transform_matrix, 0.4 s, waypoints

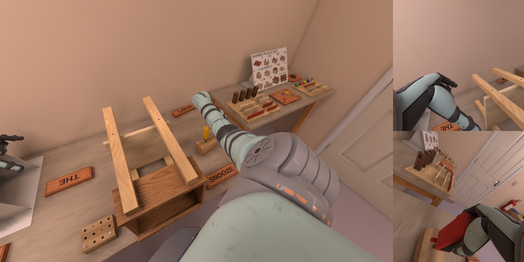R 389 -658 912, 4 -10 -99, -70 -71 4, 34, tips -3 17 102, 20 61 105, 6 67 106. L 548 46 1188, -6 -60 -79, -95 29 -15, 60, tips 13 10 103, 13 -88 104, 5 -36 62. Base. Head -50 45. Camera 57 -64 1511, 44 -54 -72, -76 -65 2
right matrix: 0.711 -0.702 0.043 0.389 -0.696 -0.711 -0.101 -0.658 0.102 0.042 -0.994 0.912; gripper: 0.034; thumb: -0.003 0.017 0.102; index: 0.020 0.061 0.105; middle: 0.006 0.067 0.106
left matrix: -0.317 -0.947 -0.060 0.548 -0.743 0.287 -0.604 0.046 0.589 -0.147 -0.794 1.188; gripper: 0.060; thumb: 0.013 0.010 0.103; index: 0.013 -0.088 0.104; middle: 0.005 -0.036 0.062
base: 0.000 0.000 0.000
head: -0.866 0.782

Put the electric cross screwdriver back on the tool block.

right matrix: 0.711 -0.702 0.045 0.389 -0.695 -0.711 -0.101 -0.657 0.103 0.040 -0.994 0.905; gripper: 0.019; thumb: 0.003 0.036 0.099; index: 0.018 0.051 0.103; middle: 0.005 0.059 0.104
left matrix: -0.317 -0.947 -0.060 0.548 -0.742 0.287 -0.605 0.047 0.590 -0.147 -0.794 1.188; index: 0.013 -0.089 0.104; middle: 0.005 -0.037 0.062
